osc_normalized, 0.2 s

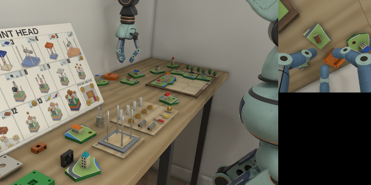R 554 101 110, 1 -1 -100, 91 42 1, 32, tips 0 -24 147, 21 12 146, -21 12 146. Base. Camera -28 1026 380, 45 -82 -36, -86 -50 7

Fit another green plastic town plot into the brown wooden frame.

[0.194, 0.249, 0.009, 0.010, 0.020, -0.135, 0.55, 0.000, 0.000, 0.000, 0.000, 0.000, 0.000, 0.000, 0.000, 0.000, 0.000, 0.000, 0.000]
